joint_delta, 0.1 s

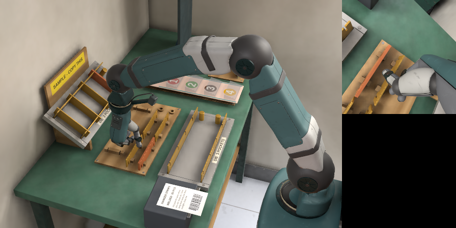R joints 1 27 92 57 -82, 576 -36 57, -2 -60 -80, 18 79 -59, 0, tips 53 59 110, 21 46 122, 5 40 110. Torso joints 458. Camera 114 827 926, 28 -73 -63, -93 -36 0

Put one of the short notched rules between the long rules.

R500507518474500500t499500500i500500500m500501500
